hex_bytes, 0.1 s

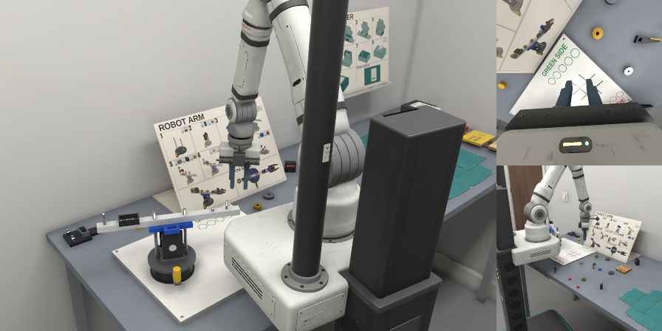R -10 693 1246, -1 100 -2, 100 1 -5, 26. Base. Camera 827, 1 45 89, 100 -2 0

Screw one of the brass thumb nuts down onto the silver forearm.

8F68CA88B80A7FE6ECC26800800800
